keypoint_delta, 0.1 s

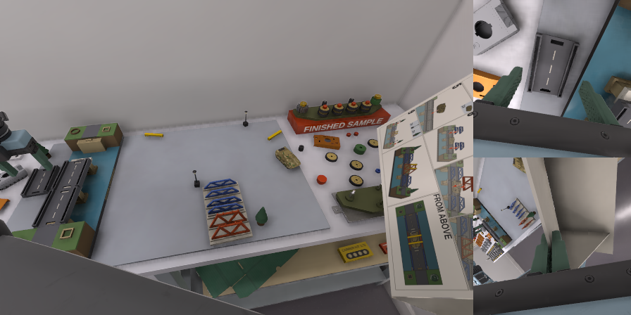R 461 148 230, -48 86 18, 81 51 -29, 3. L -604 484 422, 1 100 1, 97 -2 24, 82. Base. Head 15 46. Camera 1404, 0 72 69, 100 0 0

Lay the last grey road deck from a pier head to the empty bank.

R500500500497497501504501499 L499515499499500501500500500 B500500500
